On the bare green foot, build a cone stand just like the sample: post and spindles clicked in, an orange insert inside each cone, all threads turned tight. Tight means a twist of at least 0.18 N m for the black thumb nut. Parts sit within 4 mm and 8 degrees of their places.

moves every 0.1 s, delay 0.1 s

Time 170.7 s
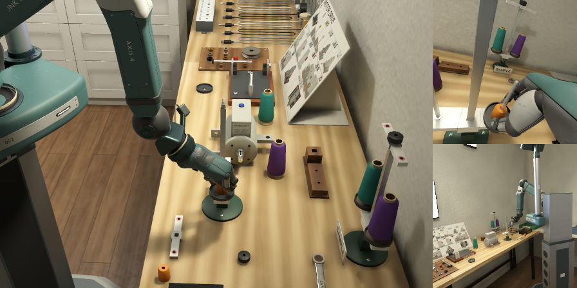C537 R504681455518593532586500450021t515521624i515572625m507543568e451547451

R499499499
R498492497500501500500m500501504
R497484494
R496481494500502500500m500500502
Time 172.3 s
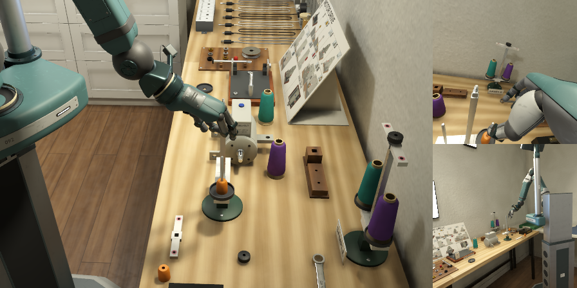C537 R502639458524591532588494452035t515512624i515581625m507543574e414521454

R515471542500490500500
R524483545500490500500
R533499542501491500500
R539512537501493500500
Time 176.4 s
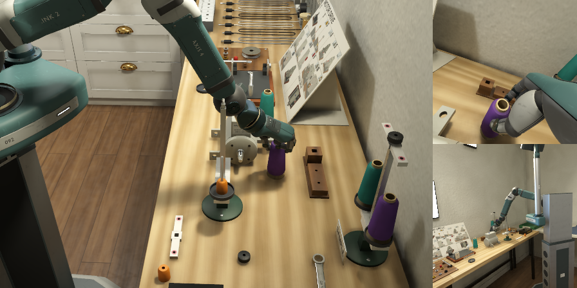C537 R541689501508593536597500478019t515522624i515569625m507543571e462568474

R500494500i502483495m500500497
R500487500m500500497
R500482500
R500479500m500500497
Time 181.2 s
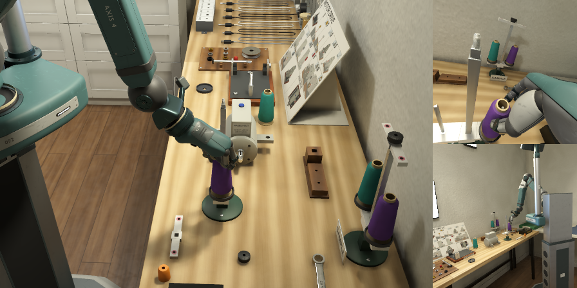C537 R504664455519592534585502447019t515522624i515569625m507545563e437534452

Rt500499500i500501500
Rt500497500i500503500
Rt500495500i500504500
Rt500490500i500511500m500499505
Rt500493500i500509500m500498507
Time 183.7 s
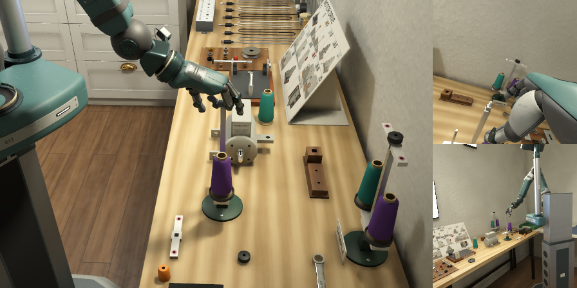C537 R503633467528592526593481470048t515504624i515590625m506543575e409520457

R500495548494483494500
R499498549494483494500
R497501550494483495500
R496503550494483495500
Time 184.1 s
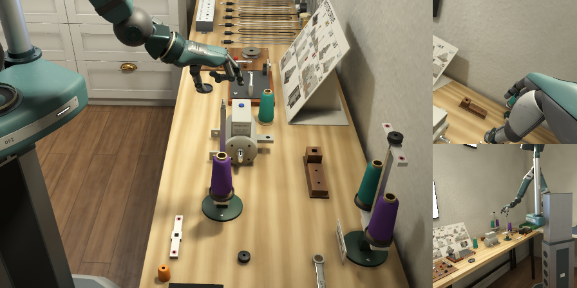C537 R503631486530592524595470496048t515503624i515590625m506543575e410520461

R496506550494483494500
R495509551494483494500
R494511552493483495500
R494512552493483495500
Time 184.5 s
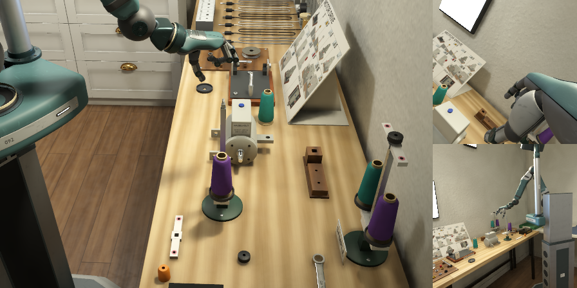C537 R501633506532592522590463522048t515503624i515590625m506543575e415523468

R493514553493483495500
R492517553493484495500
R492519553493484495500
R492520552492484495500
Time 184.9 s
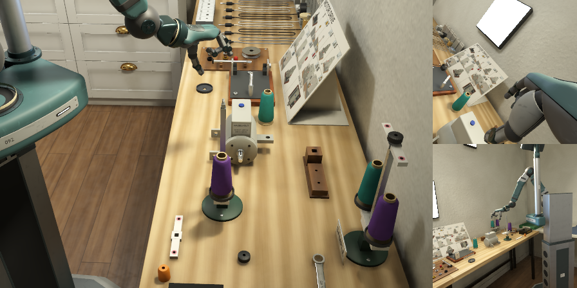C537 R499639528534592520579461547048t515503624i515590625m506543575e422528478

R492521552492484495500
R492523551492485496500
R492525551492485496500
R492526550491485496500
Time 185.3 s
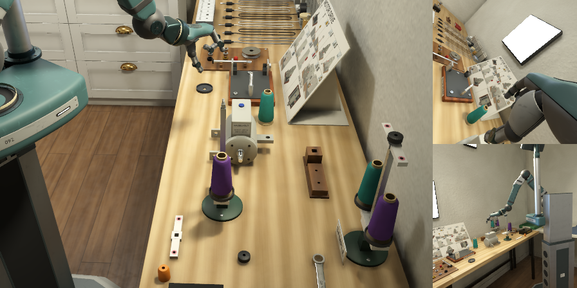C537 R496648548536592517563463568048t515503624i515590625m506543575e427536491

R493527548491486496500
R493528547491486497500
R493530547490486497500
R492531547490486497500
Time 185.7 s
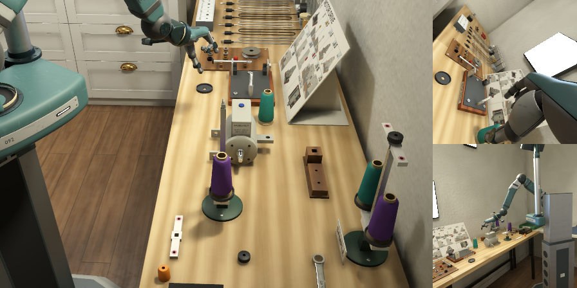C537 R493660568538592511545471584048t515503624i515590625m506543575e430547503

R492531546490487498500
R493531545489487498500
R494532543488487498500
R494534543489487498500
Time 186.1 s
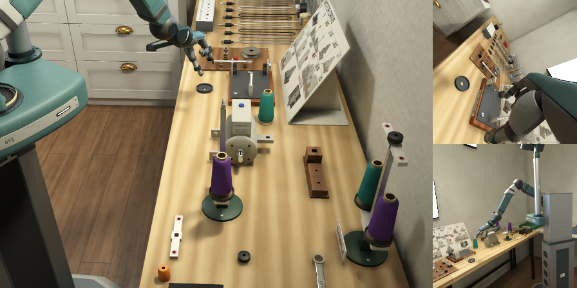C537 R490673587540591504526484595048t515503624i515590625m506543575e431561515

R493535542491487496500
R493536541493487494500
R493537539495488493500
R494537537496488493500
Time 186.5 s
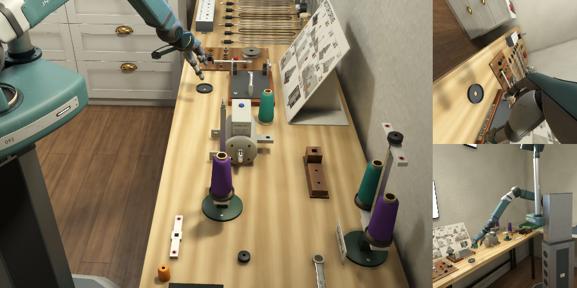C537 R488688604546589500507496600048t515503624i515590625m506543575e431580525

R496533529497490494500
R498527520499493495500
R499516510500496497500
hold
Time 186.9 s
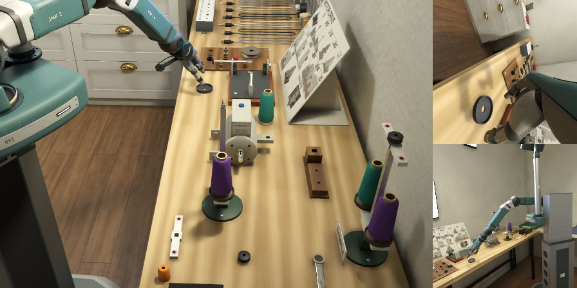C537 R487701616553585503493500600048t515503624i515590625m506543575e430597528

hold
hold
R501509500
R503517499500501500500
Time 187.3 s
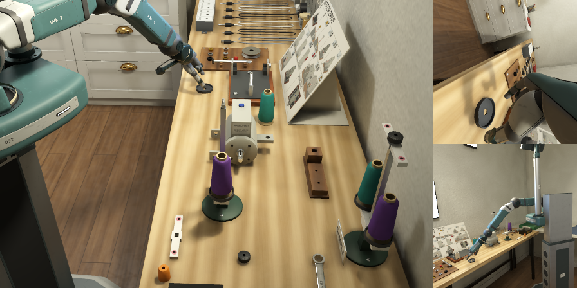C537 R487701616553585503493500600048t515503624i515590625m506543575e430598528

R504520499
R503516500
R501509499
hold
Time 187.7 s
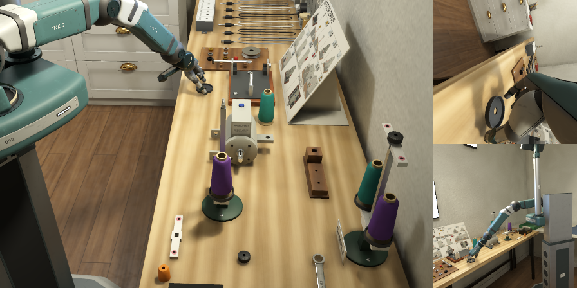C537 R488709616553585503494500600048t515503624i515590625m506543575e430605528

hold
R500500500t500505500i500495500
hold
hold
Rt501504500i501495500
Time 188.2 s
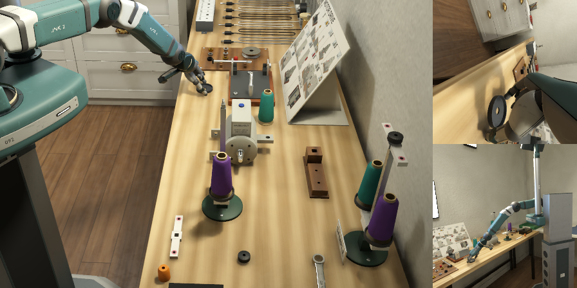C537 R488709616553585503494500600043t514507624i515586625m506543575e430605528

Rt501504500i501495500
Rt501504500i501495500
Rt500504500i500495500
Rt500504500i500495500
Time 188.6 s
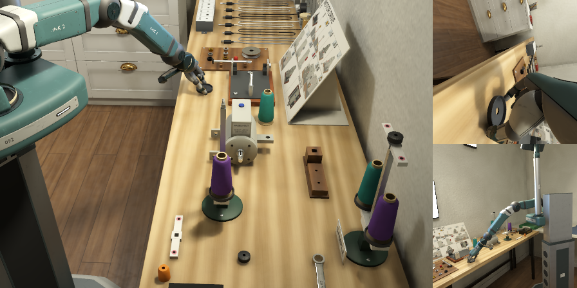C537 R488709616553585503494500600038t515510624i515582625m506543575e430605528

Rt500501500i500498500
Rt501506500i501494500m500500498
Rt501511499i501490499m500500497
Rt501512499i501488499m500500497
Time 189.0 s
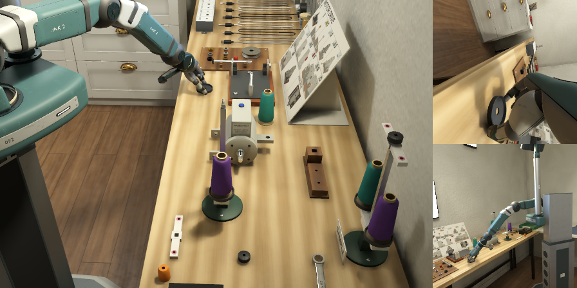C537 R488709616553585503494500600035t515512624i515580625m506543572e430605528

Rt501513499i501487499m500500497
R500499500m500500497
R500497500m500500497
R500492500m500500497
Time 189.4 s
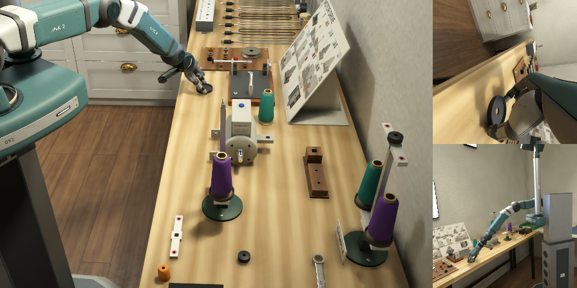C537 R488708616553585503494500600035t515512624i515580625m506544569e430605528

R500485500
R500478500m500500497
R500475500
R500484499m500500497
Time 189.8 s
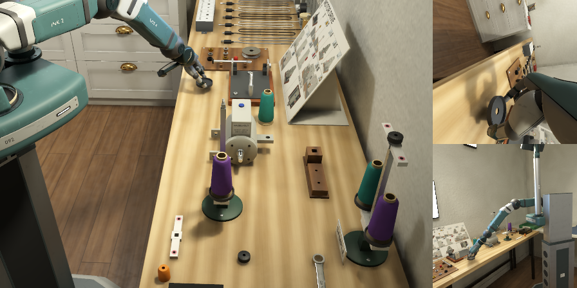C537 R488701616553585503494500600035t515512624i515580625m506544566e430597528

R500494499
Rm500501498
hold
R500497499
R501487493500501500500
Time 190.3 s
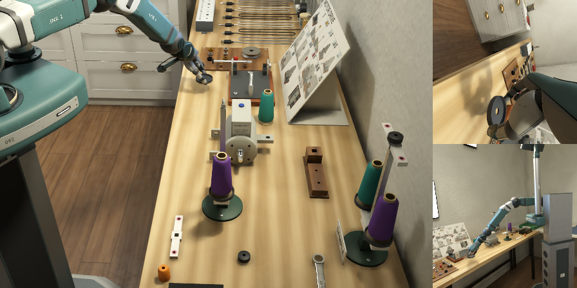C537 R488699615553585503494500600035t515512624i515580625m506545563e430595528

R502476485
R503471472500503500500
R504471460500504500500
R505474454500505500500
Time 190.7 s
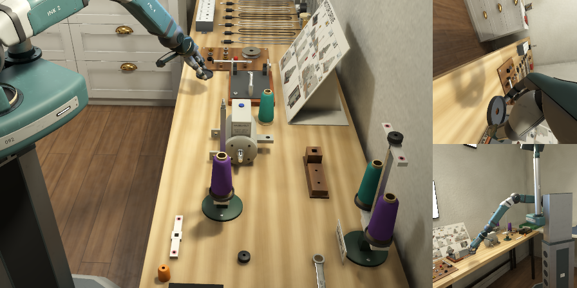C537 R489689607553585502497500600035t515512624i515580625m506545563e431578524

R506478451499506500500
R506480451499506501500
R507480450499506501500
R507480450499506500500
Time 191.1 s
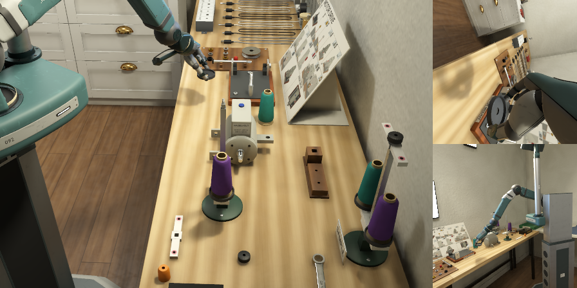C537 R491680587553585498505500600035t515512624i515580625m506545563e432562515

R508481449500507500500
R509480449500507500500
R509479450499507500500
R508479450499508501500
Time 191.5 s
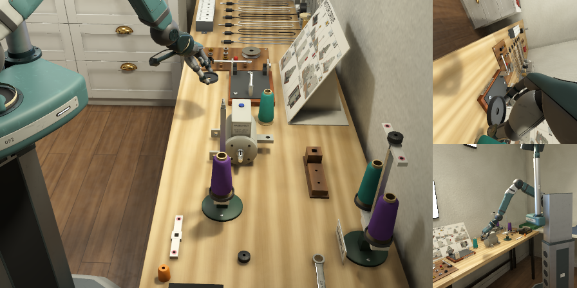C537 R494671566553585493514500599035t515512624i515580626m506545563e432550504

R508479450499508501500
R509479450500508500500
R509480450500509500500
R508482449499509500500
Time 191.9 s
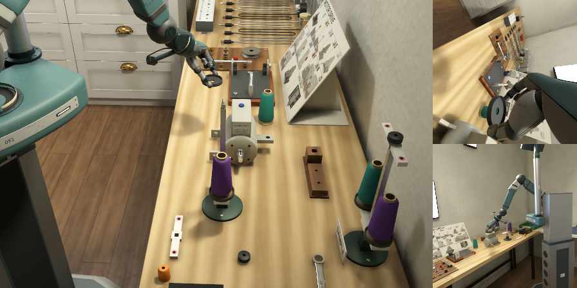C537 R497662545551585486526500597035t515512624i515580625m506545563e431540493

R508483448499509500500
R508484448499510500500
R507485447500510500500
R507487447499511500500
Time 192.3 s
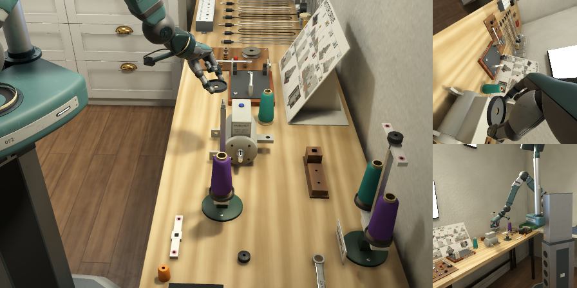C537 R500655524549585479539500592035t515512624i515580625m506545563e428532481

R507489447499511500500
R507491446499511500500
R506493445499512500500
R506498445500512500500
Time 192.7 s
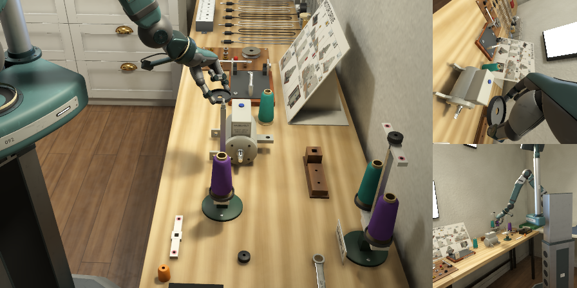C537 R503651502545585472553500585035t515512624i515580626m506545563e425528472

R505503448500512500500
R504512459499509500500
R503517473499506500500
R502513486
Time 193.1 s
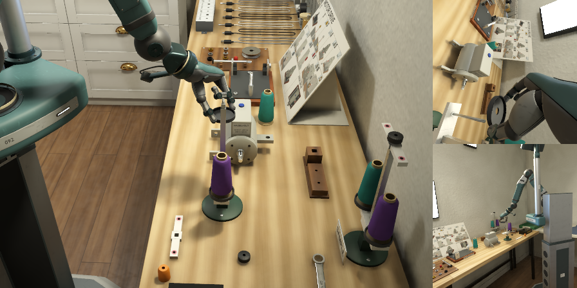C537 R505655483540585465565501576035t515512624i515580625m506545563e429529467

hold
hold
hold
R500506499
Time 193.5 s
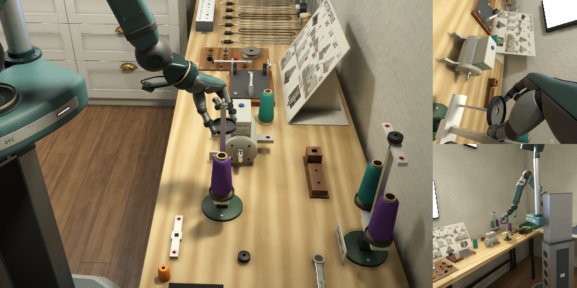C537 R505656481539585465566501575035t515512624i515580625m506545563e430530467

R500514499
R499524500
R500532501
R500540502
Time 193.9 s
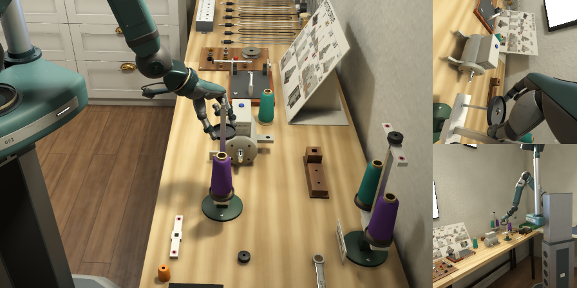C537 R505663481539585465566501575035t515512624i515580625m506545563e438536468

R500542502
R500537502
R500527502500500500500
R499515501
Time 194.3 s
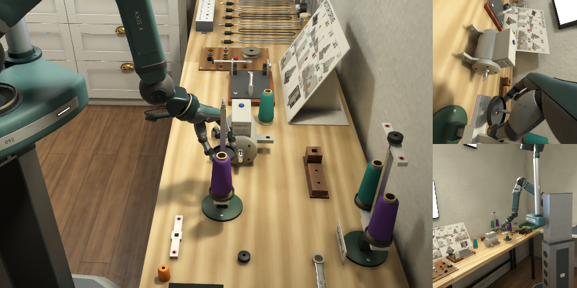C537 R505681482539585465566501576035t515512624i515580626m506545563e449548471

R499505501
hold
hold
R500502501
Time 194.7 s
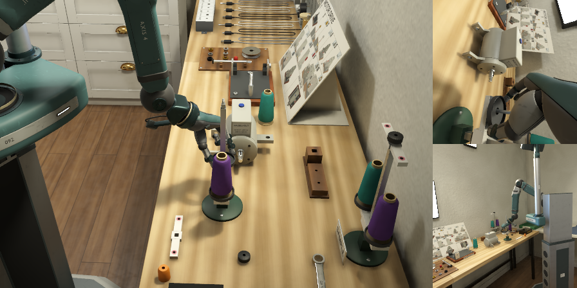C537 R505682482539585465565501576035t515512624i515580625m506545563e450549472

R500504501500499500500
R500505501
R499504500
R499502500500500500500
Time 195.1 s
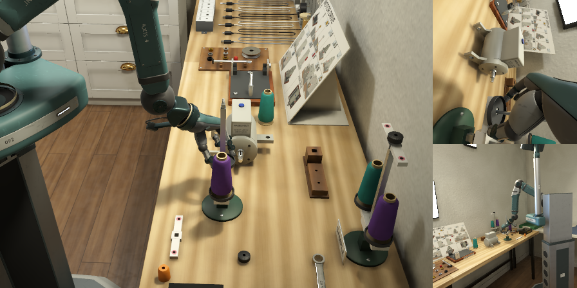C537 R505684482540585465565501576035t515512624i515580625m506545563e451550472

hold
hold
Rt500507500i500494500
Rt500501500i500499500
Rt500498500i500502500
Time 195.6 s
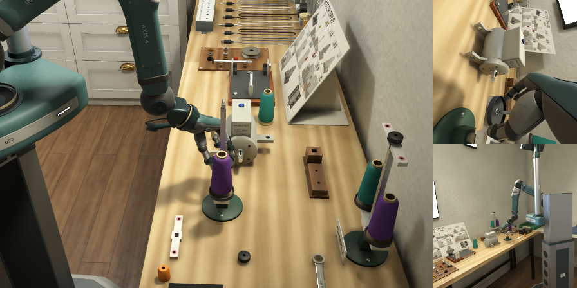C537 R505684483540585465565501576036t515512624i515580626m506545563e451550472

Rt500496500i500504500
Rt500492500i500509500m500499503
Rm500500506
Rt501497500i501504500m500499507
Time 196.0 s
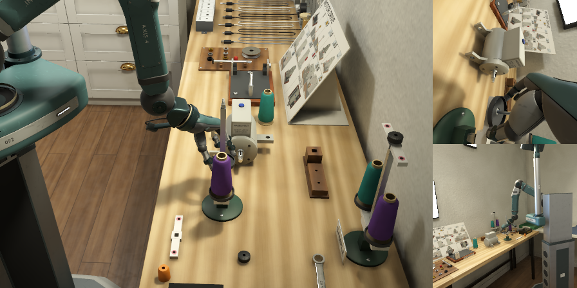C537 R505684482540585465565501576047t514504625i514588626m506544566e451550472

Rm500500506
R498496501m500500505
R495488504500499500500t500501500
R493483507500498500500m500500502
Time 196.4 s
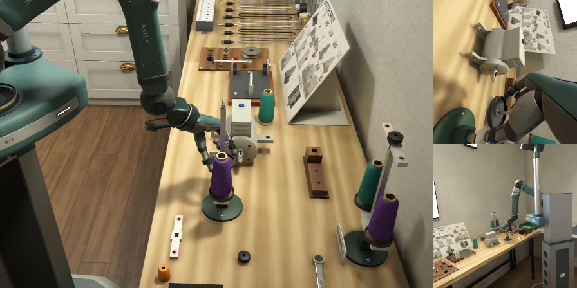C537 R504683483540585465565501576047t515504625i515589626m506544573e450548473

R492483507500498500500
R494488505
R497494502500499500500
R499499501
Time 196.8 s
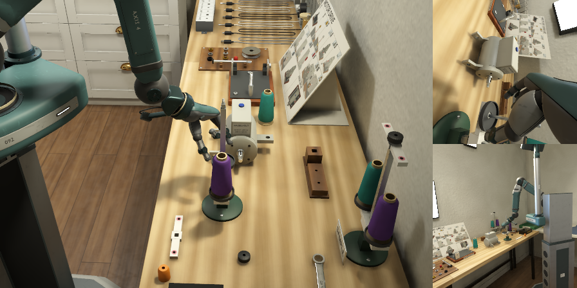C537 R501677485540585466563501578047t515505625i515589626m506544574e446544473

hold
hold
R494489497t500511500i500490500
R486481493500501500500
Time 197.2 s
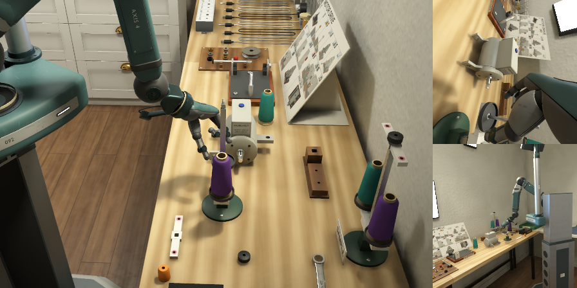C537 R501675485541585466563501578044t515507625i515587626m506544574e444542472

R475489485500502500500t500510500i500490500
R467505477500503500500t500499500i500498500
R469518469500506500500t500503499i500496499m500500499
R476524464500508500500t500502500i500495500m500500501
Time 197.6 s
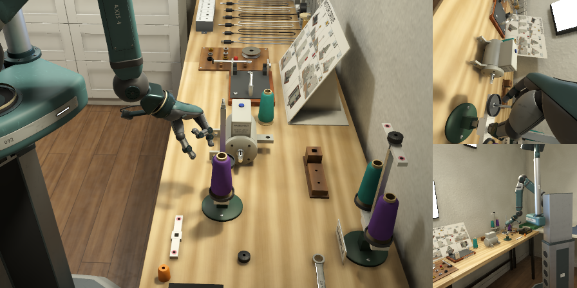C537 R488676476539585464567501575032t515514625i515578626m506544574e444541469

R484525460499509499500t500504500
R489524457499511499500t500504500m500500501
R492522454499512500500i500496499
R492518452499513500500t500508499i500491498m500500497
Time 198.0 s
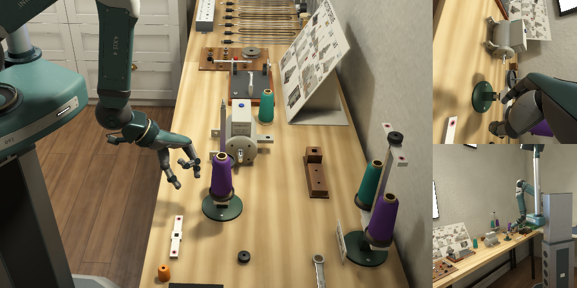C537 R483686458533584458577501563024t515519624i516573626m506543575e454551460

R491513451499514499500t500501500i499500500m500500499
R489509450499514499500m500500501
R487506450499515499500m500500502
R486505450499515500500i500502500m500500501
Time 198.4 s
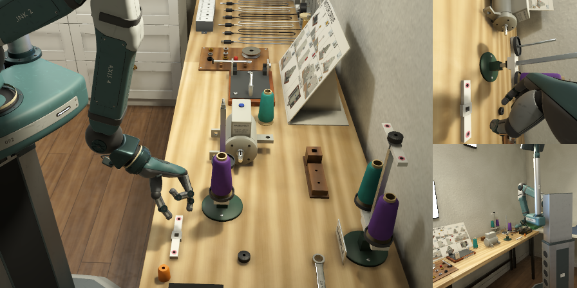C537 R478690435524584451590500544023t515520624i515573626m506543574e457557445

R486507451499515500500
R487510454499514500500
R490515464499510500500
R494517476499506500500
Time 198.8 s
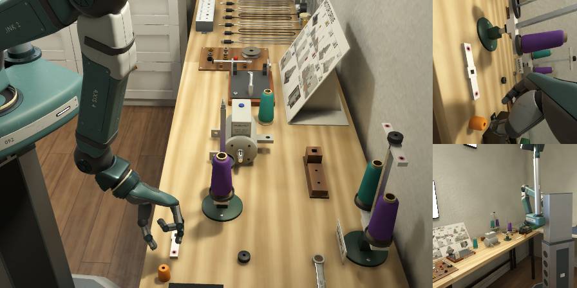C537 R474695420515583447596500528023t515520624i515573625m506543574e456562430

R497511488499503499500
hold
R499500499
hold
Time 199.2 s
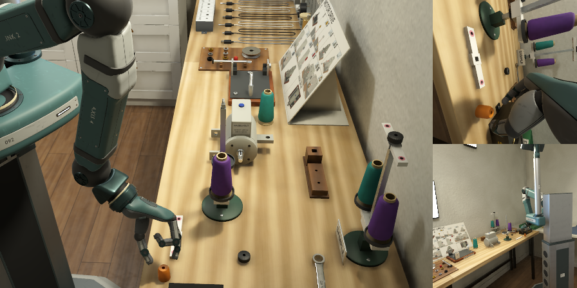C537 R473697417515583446597500526023t515520624i515573625m506543574e457566427

R500502499
R501509497500501500500
R501517495
R501520495
